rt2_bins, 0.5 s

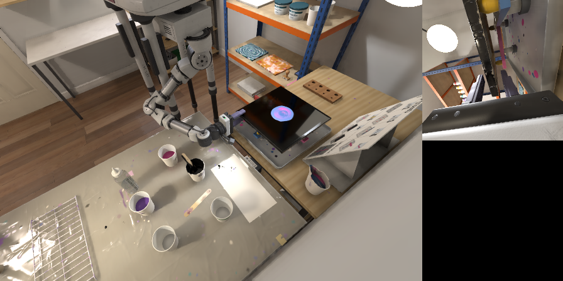R 528 -4 94, 13 99 1, 1 1 -100, 37. Base. Camera 959 -516 774, -50 35 -79, 67 74 -9

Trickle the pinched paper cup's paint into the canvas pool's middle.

0 126 109 129 128 128 128 163 128 128 128
